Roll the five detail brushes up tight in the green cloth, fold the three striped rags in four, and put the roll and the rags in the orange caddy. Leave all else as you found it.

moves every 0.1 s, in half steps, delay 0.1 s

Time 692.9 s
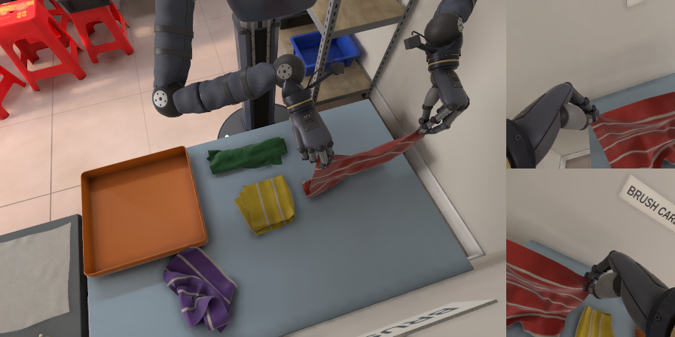C563 R537660333528593476522469407000t515538626i525550626m506552627r490543556l478542551e441650375 L598655351478589460461529587000t515460625i523452625m505453626r490457556l478458550e639621462

R511532470 L512534466
R509532469 L510534465
R509532469 L510534465
R509534469 L510534465
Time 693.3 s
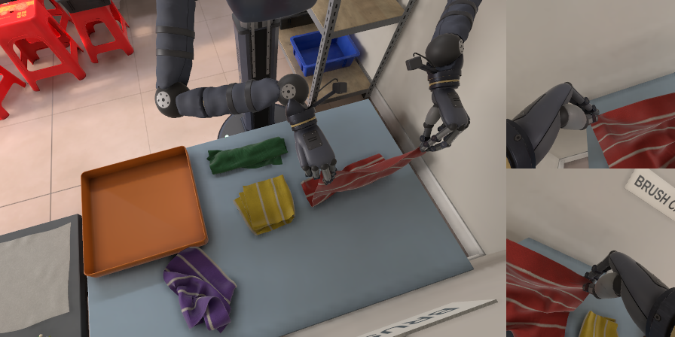C563 R539667327528593476522470407000t515538626i525550626m506552627r490543556l478542551e443651375 L600662343478589460461529587000t515460625i523452625m505453626r490457556l478458550e637625456

R509534469e508498500 L512534466
R509532469499502498500e509498498 L512534468498500500500
R510532467 L510534467496498499500
R509534469496500499500 L510536467
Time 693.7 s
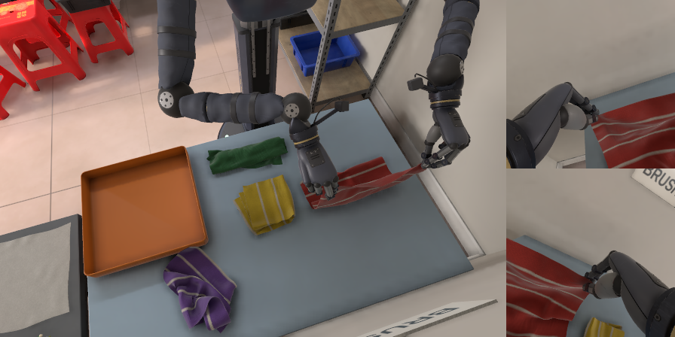C563 R541675320528593476522469407000t515538626i525550626m506552627r490543556l478542551e445651375 L603670336478589460461530587000t515460625i523452625m505453626r490457556l478458550e634630451

R509532469 L510534465496498499500
R509534471496502499500 L510534467
R509532471495502497500 L511536470496498499500
R509532471 L511534470494498499500
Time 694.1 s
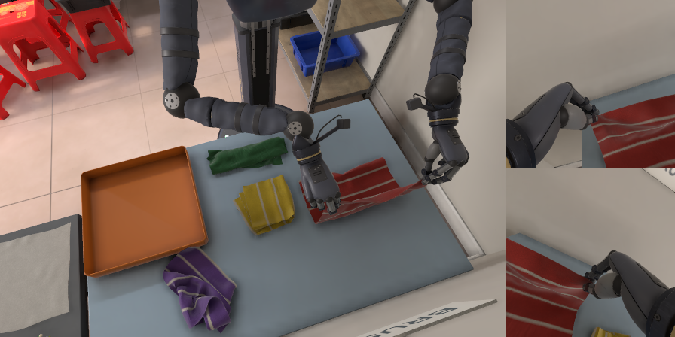C563 R544682313529592473521467408000t515538626i525550626m506552627r490543556l478542551e448652375 L605677328479588458461532586000t515460625i523452625m505453626r490457556l478458550e630635446

R508526473496500499500 L508530473
R507522479 L507524477497498497500
R503516486496502499500 L506516483
R502510490 L502510490
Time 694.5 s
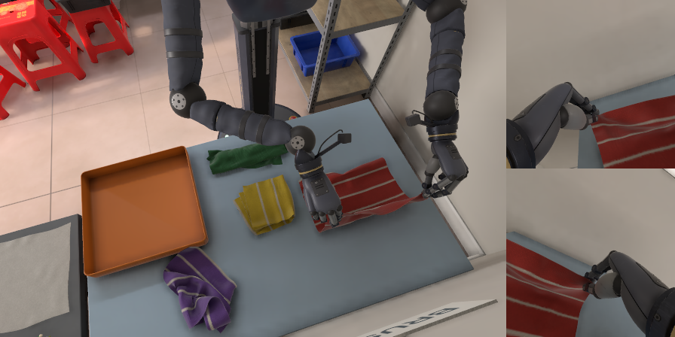C563 R545688307530591471520464409000t515538626i525550626m506552627r490543556l478542551e451653376 L607684322481587455460535585000t515460625i523452625m505453626r490457556l478458550e626639442

L501504494
R500500498
hold
hold
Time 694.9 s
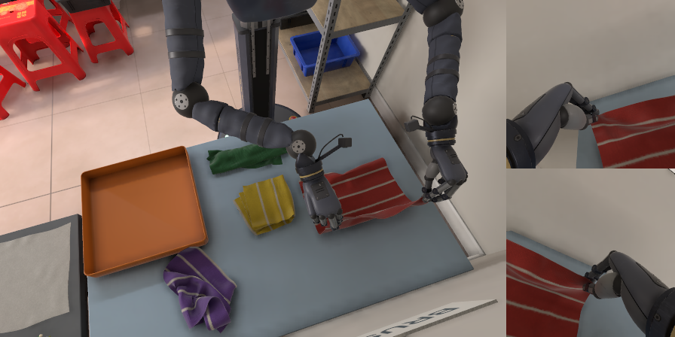C563 R546690305530591470520463409000t515538626i525550626m506552627r490543556l478542551e453654376 L607686320481587455460535585000t515460625i523452625m505453626r490457556l478458550e625640441

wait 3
R500498498 L500496498
R501496496 L503494497
R501490494 L503488495
R502486490 L504484493
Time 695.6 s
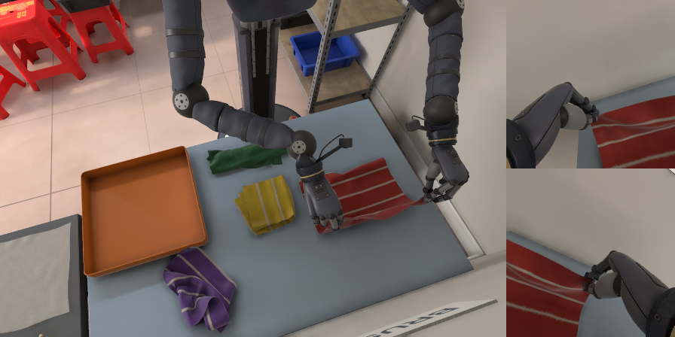C563 R546689305530591470519463409000t515538626i525550626m506552627r490543556l478542551e453653376 L608685320481587455460535585000t515460625i523452625m505453626r490457556l478458550e625640440

R503480486 L505480489
R504478484 L506478485
R506478483500498500500 L506476485
R506482481e508482483 L506478483
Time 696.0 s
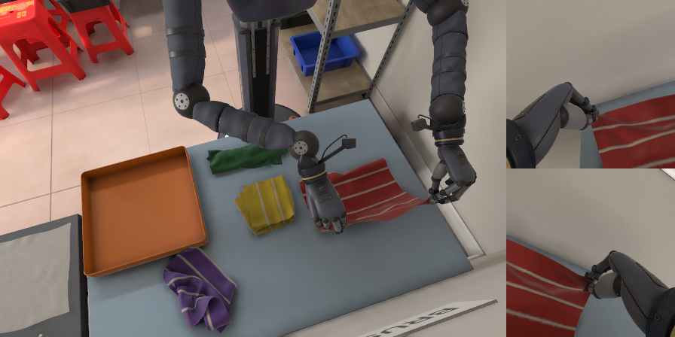C563 R547685302530591470520463409000t515538626i525550626m506552627r490543556l478542551e454651374 L609680317481587455460535585000t515460625i523452625m505453626r490457556l478458550e626638438

R506486481e507484485 L506484483498500500500
R506492483498500500500e510490492 L504490482
R505496487 L505498487
R503498488 L505500489
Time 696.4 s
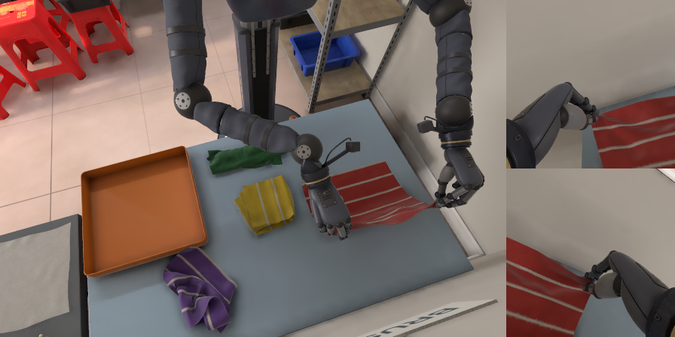C563 R548683298530590469520462410000t515538626i525550626m506552627r490543556l478542551e456648372 L610677313481587454460536584000t515460625i523452625m505453626r490457556l478458550e626636435

R501502494498500500500 L502502492498498500500
R501502496
hold
hold
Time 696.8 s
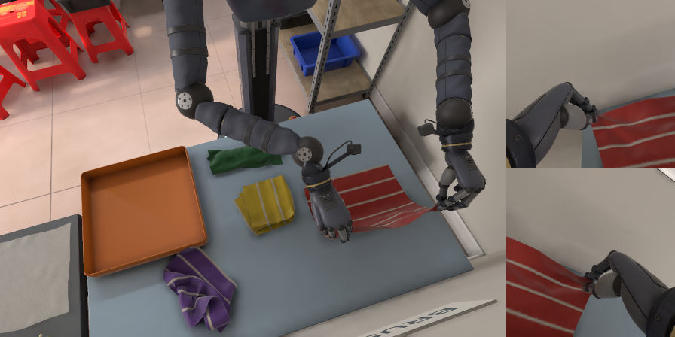C563 R548683296530590468520462410000t515538626i525550626m506552627r490543556l478542551e457648371 L610678312482586453459537584000t515460625i523452625m505453626r490457556l478458550e625636434

hold
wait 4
R499500504 L499500504
R498502508 L498502508
R495504511500502500500 L494502515
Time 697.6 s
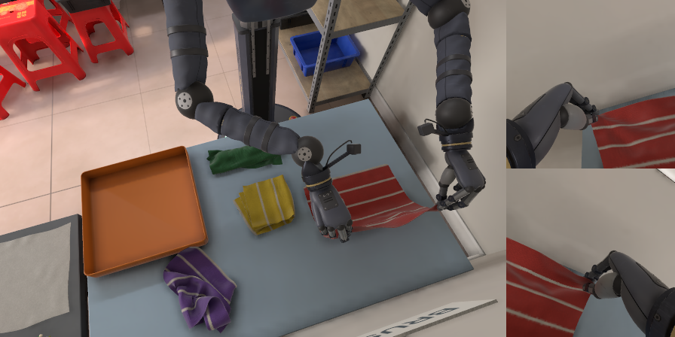C563 R548683297530590468520462410000t515538626i525550626m506552627r490543556l478542551e457648371 L610678312482586453459537584000t515460625i523452625m505453626r490457556l478458550e625636434

R494506515 L493504521e508500518
R493506521 L491506529
R492510527498500500500 L490508535498500500500
R491512529 L487510538
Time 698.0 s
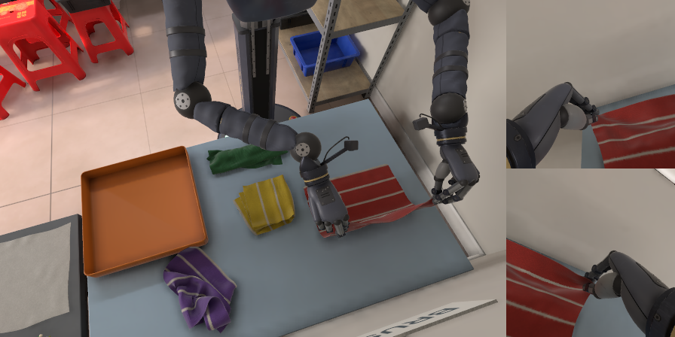C563 R547684300530590468519461410000t515538626i525550626m506552627r490543556l478542551e455650373 L609679318482586453459537583000t515460625i523452625m505453626r490457556l478458550e626637438

R491510529498500500500 L487510538
R489510528 L487510538498500500500
R491512531498502500500 L485512538
R491512531e482512514 L487512538498500500500
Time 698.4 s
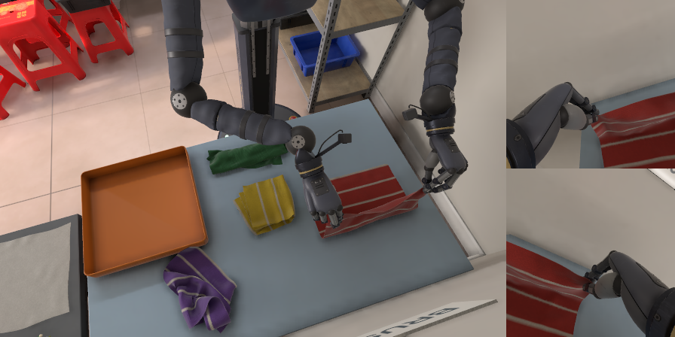C563 R545687307530589467519460410000t515538626i525550626m506552627r490543556l478542551e452654377 L606681326482586452459538583000t515460625i523452625m505453626r490457556l478458550e627640446

R491512531498500500500e483510512 L490512537498500500500
R491510529498500500500e482512514 L488514536498500500500
R491512529496500499500e484516517 L488514536498498500500
R491514529e485516519 L488516536498498500500
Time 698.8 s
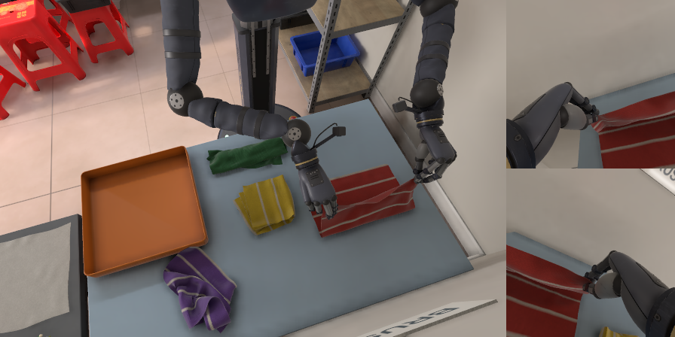C563 R543689313530589465518458411000t515538626i525550626m506552627r490543556l478542551e448656380 L603684334483585450459540582000t515460625i523452625m505453626r490457556l478458550e627643453

R491514529498500500500e487514520 L490518537496500499500
R489516528e487512520 L490522535
R489520528498502500500e487512520 L488524532498500500500
R492522527 L489524530498498500500
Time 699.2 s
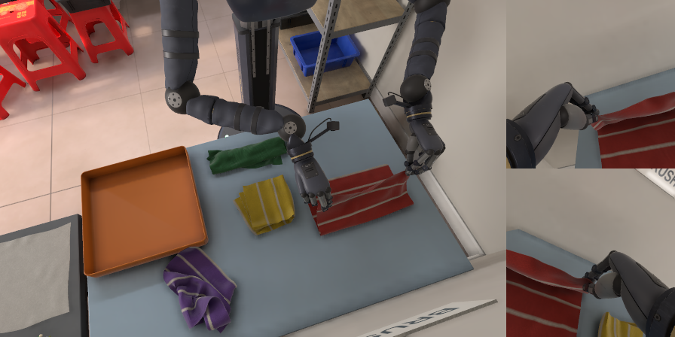C563 R541693320531588463518457412000t515538626i525550626m506552627r490543556l478542551e445660384 L601688342484584449459542581000t515460625i523452625m505453626r490457556l478458550e626646461

R492522525499500498500 L489526530
R493522523496500499500 L491528529498500500500
R492522525 L491528529498500500500
R494522525498500500500 L491530529e486516525
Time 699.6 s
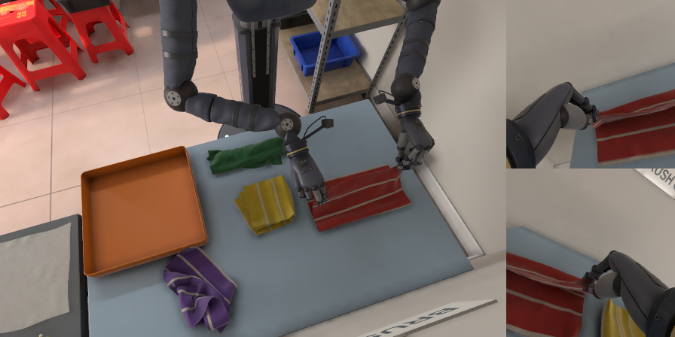C563 R539697325531587461517455412000t515538626i525550626m506552627r490543556l478542551e443662389 L599694348484583447459543580000t515460625i523452625m505453626r490457556l478458550e623649467

R493524523 L490530526498498500500e484516525
R493526521 L491532522
R494526519 L493534523
R494526519 L493534523
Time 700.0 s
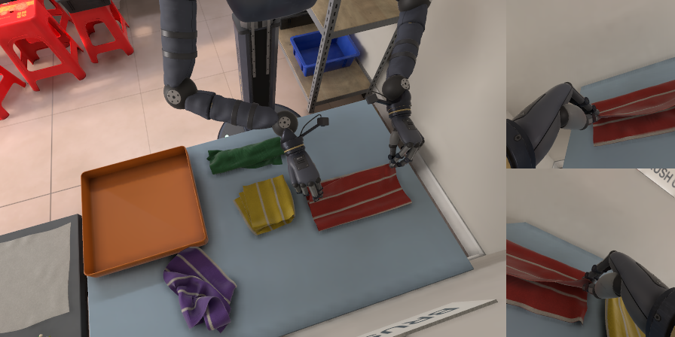C563 R538703330531587461517454413000t515538626i525550626m506552627r490543556l478542551e441665393 L597701353485583446458544580000t515460625i523452625m505453626r490457556l478458550e619653473

R496526519 L493534521
R496522518 L494530517
R494520515 L496524516
R496514509e497502503 L497518512
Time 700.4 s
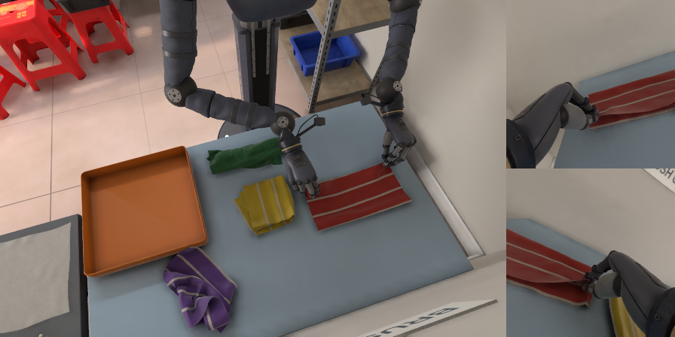C563 R537708334531587461517454413000t515538626i525550626m506552627r490543556l478542551e440667396 L596708358485583446458544580000t515460625i523452625m505453626r490457556l478458550e615657477

R497510505e498500500 L498512508
L497506503
R500502502
hold
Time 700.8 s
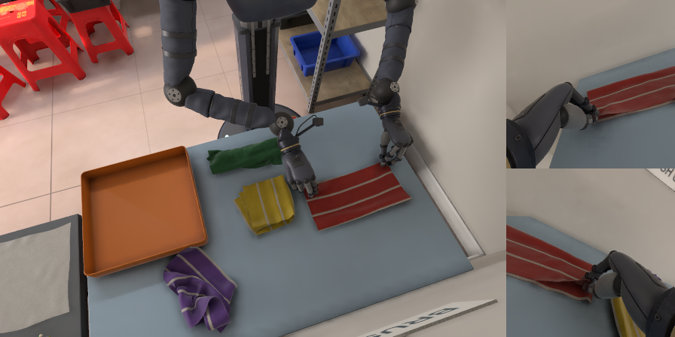C563 R536710335531587461517454413000t515538626i525550626m506552627r490543556l478542551e440667397 L595710359485583446458544580000t515460625i523452625m505453626r490457556l478458550e612658479

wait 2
Rt501518494i497493498m499492496r500500501l500500501 Lt501484494i499503498m501505496r500500501l500500501
Rt501508496i499501499m500500497r500499504 Lt501494497i500496500m501496498r500502503
Rt500497498i500511501m500508498r500498508l501498505 Lt500505499i501488502m501487500r500501505l501502505
Rt500493499i501513501m500511499r500498505l501497507 Lt500510499i501485501m500485500r500502505l501502508
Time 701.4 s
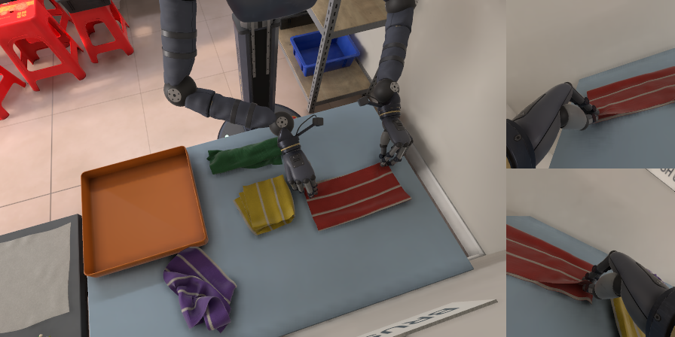C563 R536710335531587461517454413000t515537625i524550626m506553625r490542558l478542552e440667397 L595710359485583446458544580000t515460625i523451625m506451625r490458558l478458551e612658479

Rt500491499i499512498m500511500 Lt500511500i500484500m500485501r500501504l501502507
Rt500493501i500507499m500506501r500500502l500499504 Li500491498m500493500r500500502
Rt500498500m500501500r500500502 Lt500503500i500496499m500498500r500500502
Ri500501500 Lm500501500r500500502l500500501
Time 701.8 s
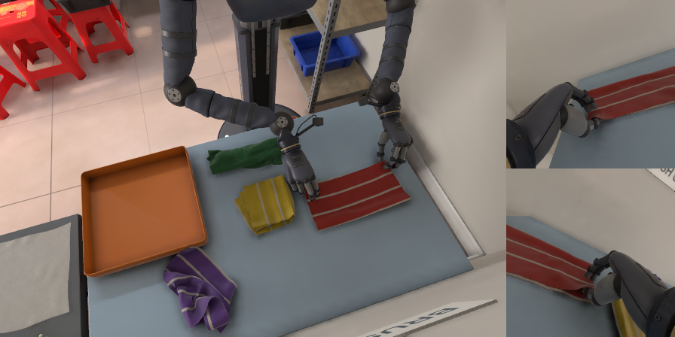C563 R537710335531587461517454413019t515530624i524563625m506564625r490541563l479539559e440667397 L595710359485583446458544580020t515470624i524436625m506435625r490459563l479461559e612658479

Rm500499500r500500502 Lt500499500i500501500r500500502
Lr500500502
Rr500500502
R500498500 L500498500
hold
R498498501
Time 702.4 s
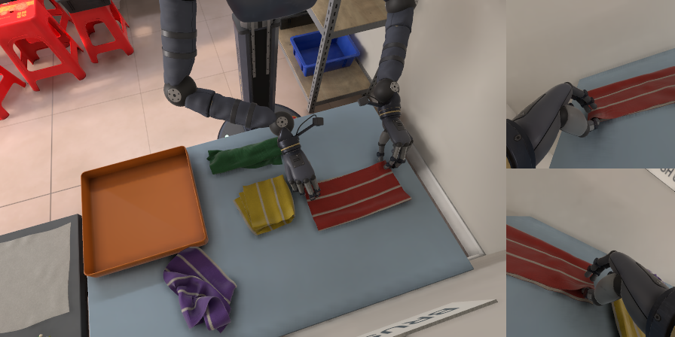C563 R537710335531587461517454413018t515530624i523564625m506563625r490541566l478539559e440667397 L595710359485583446458544580018t515470624i524437625m506436625r490459566l479461560e612658479

R494498507 L501498504
R493498515 L500498510
R489496522 L501496515
R484492527 L502492519
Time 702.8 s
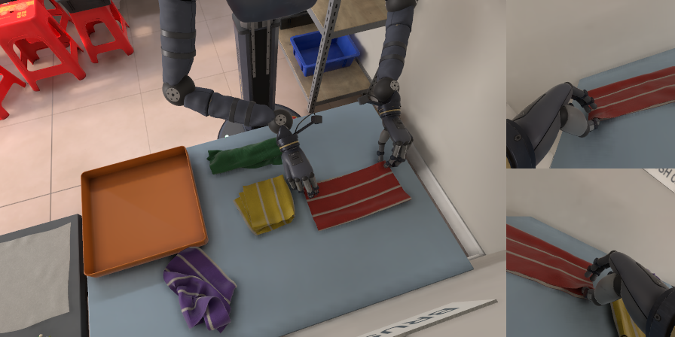C563 R535709337531587461517454413018t515530624i523564625m506563625r490541566l479539559e439667398 L595709361485583446458544580018t515470624i524437625m506436625r490459566l479461560e613658480

R482486527t500494500i500506500m500506500 L504484519t500506500i500494500m500494500
R484476527 L501476521
R486468524e478494499 L502468517500502498500
R492464517500498502500 L503464513500504498500
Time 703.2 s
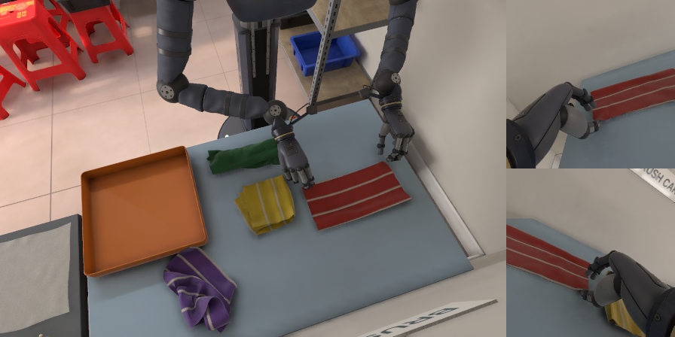C563 R532705343531587461517454413028t515526624i523569625m506568625r490541566l479539559e434668401 L596705365485583446459544580028t515474624i524432625m506431625r490459566l479461560e615655484

R498464508501492504500t500493500i500507500m500507500 L501464502503508497500t500507500i500493500m500493500
R505468503503486507500t500485500i500515500m500515500 L498468491506512493500t500515500i500485500m500485500
R510474500502482511500t500478500i500521500m500522500 L496474481509516490500t500522500i500478500m500479500
R517482498503478515500 L496480474511520486500
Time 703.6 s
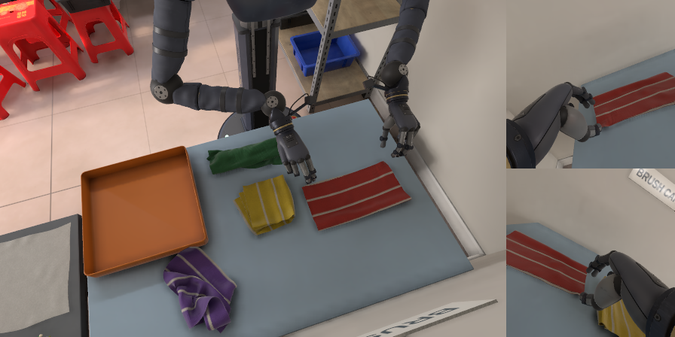C563 R532698345530588464525456414049t514516624i523579625m507579625r490541566l479539559e431665398 L596698365485585450466543584048t515484624i524421625m506421625r490459566l479461560e622648483

R521486497504474517500m500509500 L493484470514524485500i500491500
R521488497504472517500 L494490466514528485500
R521490497504470517500 L492490463514528483500
R522490495504470517500e510460447 L492490463514526483500
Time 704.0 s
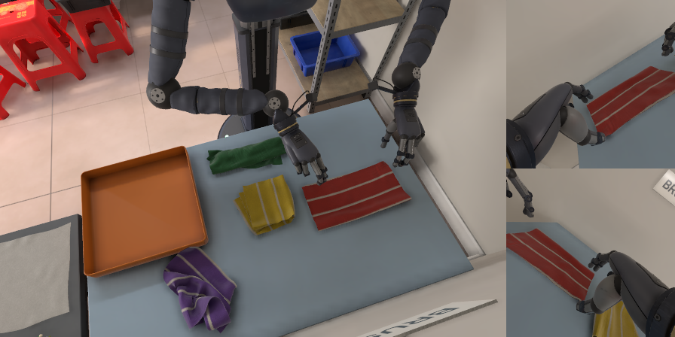C563 R536695345525592471547463420075t514502624i523591625m507592625r490541566l479539559e431660389 L595695358487591461487537592075t515498624i524408626m506409625r490459566l479461560e631639471

R524490495504470519500 L492490465514526483500
R524490495504470519500 L492490465514528483500
R525490498506470518500 L492490465514528485500
R523492497506472518500 L492488463514528485500
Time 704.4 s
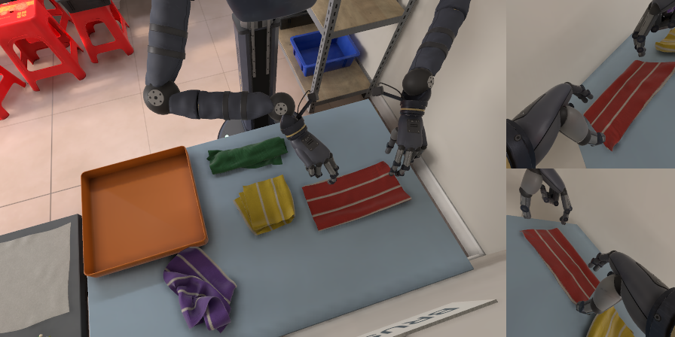C563 R541693344517596479568473432075t514502624i523592625m507592625r490541566l479539559e434652378 L593694351493596473511527596075t515498624i524408626m506409625r490459566l479461560e635630456

R523492497504470517500 L490490465514528483500e503450427
R523492497504470517500 L488490464512528484500e498450428
R525494498505470515500 L485492466511528486500
R527496500506470512500 L485496468510530490500
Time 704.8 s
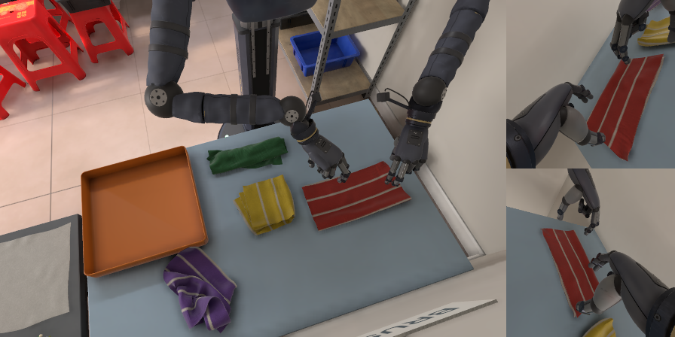C563 R546692344508599485585485449075t514502624i523592625m507592625r490541566l479539559e440643369 L591692344500599483533516593075t515498624i524408626m506408625r490459566l479461560e636620441

R524498502504470509500 L482500471508532494500
R526500504504470507500 L480502473507534496500
R526504502505470505500 L478502472507534497500
R526506502505468503500e529468482 L478502472507534497500
